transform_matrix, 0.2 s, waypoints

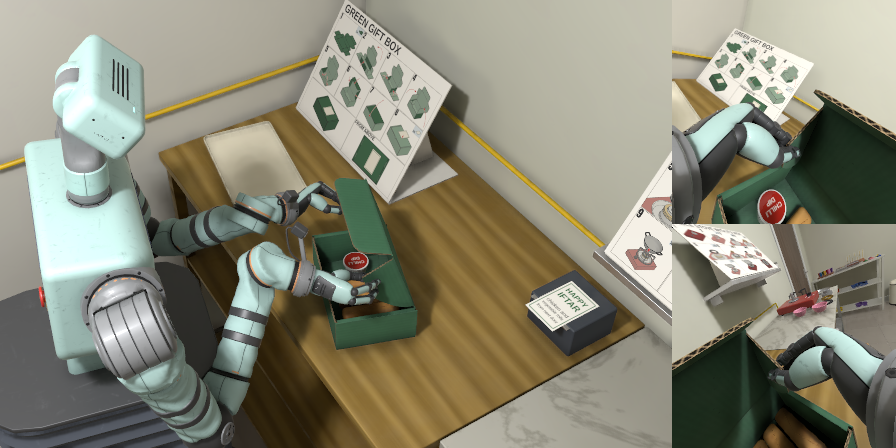R 470 -79 158, 90 23 -37, 24 -97 0, 0, tips 15 30 104, 18 43 105, 3 42 105. L 493 131 156, 84 -41 -37, -44 -90 0, 0, tips 14 -29 104, 17 -41 105, 3 -40 104. Base. Camera 65 -1131 1372, 22 69 -69, 95 -32 -2
right matrix: 0.358 0.244 0.901 0.470 0.092 -0.970 0.226 -0.079 0.929 0.002 -0.369 0.158; gripper: 0.000; thumb: 0.015 0.030 0.104; index: 0.018 0.043 0.105; middle: 0.003 0.042 0.105
left matrix: 0.332 -0.437 0.836 0.493 -0.163 -0.899 -0.406 0.131 0.929 -0.001 -0.369 0.156; gripper: 0.000; thumb: 0.014 -0.029 0.104; index: 0.017 -0.041 0.105; middle: 0.003 -0.040 0.104
base: 0.000 0.000 0.000

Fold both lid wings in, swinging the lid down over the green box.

right matrix: 0.362 0.263 0.895 0.469 0.094 -0.965 0.245 -0.075 0.928 -0.005 -0.374 0.156; thumb: 0.015 0.049 0.097; index: 0.016 0.028 0.098; middle: 0.005 0.032 0.100
left matrix: 0.334 -0.452 0.827 0.492 -0.166 -0.892 -0.421 0.128 0.928 0.003 -0.373 0.154; gripper: 0.001; thumb: 0.012 -0.051 0.095; index: 0.016 -0.030 0.099; middle: 0.004 -0.037 0.103
